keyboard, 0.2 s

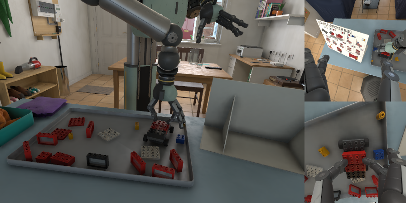R 60 332 635, -1 100 -1, 95 1 -31, 36, tips 0 -28 145, 23 82 143, 0 25 146, -23 81 143. L 256 16 748, 19 77 -61, -98 22 -3, 126, tips 0 76 145, 23 -103 129, 0 -74 147, -23 -103 129. Base. Camera 410, 2 38 92, 100 -6 0

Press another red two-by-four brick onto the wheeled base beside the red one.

R> d2 s1 x15 index 0 -2 1 middle 0 -1 0
